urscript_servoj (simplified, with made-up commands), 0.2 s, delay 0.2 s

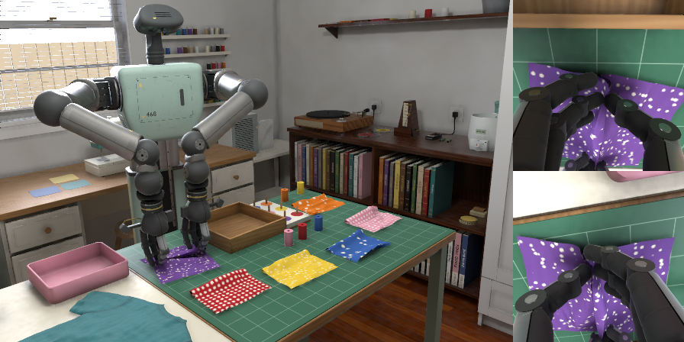R joints 93 30 -118 90 -63 4 -40, 545 -178 36, -2 3 -100, -98 -18 1, 0, tips 0 -16 144, 23 -5 145, 0 1 147, -23 12 145. L joints 91 0 -116 78 -62 7 1, 521 -47 36, -1 -5 -100, 98 19 -1, 0, tips 0 15 143, 23 -10 145, 0 -1 147, -23 -11 144. Torso joints 753. Base. Camera 1768 -462 624, -86 43 -27, 45 89 -4
right: servoj([1.6287, 0.5164, -2.0592, 1.5769, -1.0971, 0.0730, -0.6943])
right: rq_move(255)
right: set_thumb([0.000, -0.016, 0.144])
right: set_index([0.023, -0.005, 0.145])
right: set_middle([0.000, 0.001, 0.147])
right: set_ring([-0.023, 0.012, 0.145])
left: servoj([1.5948, -0.0007, -2.0227, 1.3645, -1.0858, 0.1225, 0.0123])
left: rq_move(255)
left: set_thumb([0.000, 0.015, 0.143])
left: set_index([0.023, -0.010, 0.145])
left: set_middle([0.000, -0.001, 0.147])
left: set_ring([-0.023, -0.011, 0.144])
set_torso([0.753])
set_base([0.000, 0.000, 0.0000])

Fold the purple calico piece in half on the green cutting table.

right: servoj([1.6606, 0.5190, -2.0568, 1.5807, -1.1062, 0.0999, -0.7021])
right: set_thumb([0.000, -0.011, 0.141])
right: set_index([0.023, -0.005, 0.144])
right: set_middle([0.000, -0.005, 0.144])
left: servoj([1.6208, 0.0118, -2.0057, 1.3848, -1.0992, 0.1264, 0.0202])
left: set_thumb([0.000, 0.009, 0.141])
left: set_middle([0.000, 0.006, 0.144])
left: set_ring([-0.023, -0.011, 0.145])
set_base([0.000, 0.000, -0.0002])
